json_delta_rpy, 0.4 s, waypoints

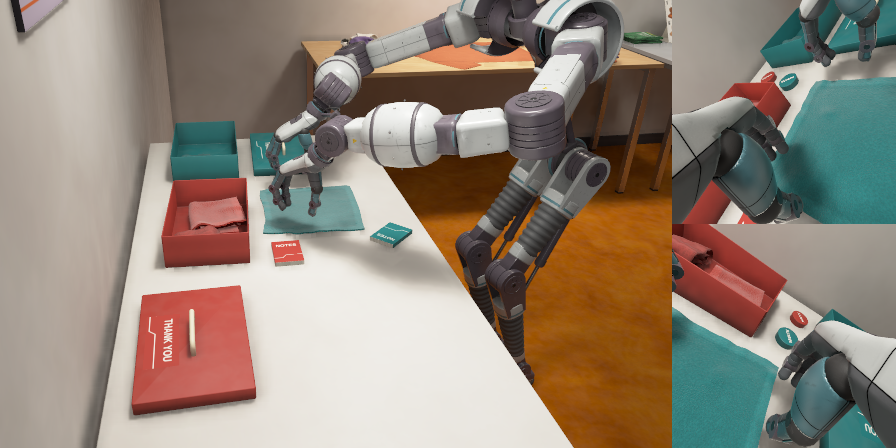R 753 -101 77, 2 -1 -100, 97 -24 2, 52, tips 21 22 153, 30 94 155, 6 94 155. L 800 134 72, 2 -1 -100, -66 76 -2, 60, tips 21 -18 153, 30 -98 155, 6 -98 154. Base. Camera 1206 1530 789, -30 -83 -47, -94 33 2

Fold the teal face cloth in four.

{"right": {"position": {"x": -16.7, "y": 3.4, "z": 1.1}, "rotation": {"roll": 0.0, "pitch": -0.1, "yaw": 1.9}, "grip": 0.49, "thumb": {"thumb_x": -0.1, "thumb_y": -3.3, "thumb_z": -0.1}, "index": {"index_x": 0.0, "index_y": 3.3, "index_z": 0.0}, "middle": {"middle_x": 0.0, "middle_y": 3.4, "middle_z": 0.0}}, "left": {"position": {"x": -11.6, "y": 4.7, "z": 4.0}, "rotation": {"roll": -0.4, "pitch": 0.0, "yaw": 17.2}, "grip": 0.54, "thumb": {"thumb_x": 0.4, "thumb_y": 2.7, "thumb_z": 0.0}, "index": {"index_x": 0.0, "index_y": -2.6, "index_z": 0.0}, "middle": {"middle_x": 0.0, "middle_y": -0.6, "middle_z": 0.0}}, "base": {"forward": 0.0, "left": 0.1, "turn_left": 0.0}}
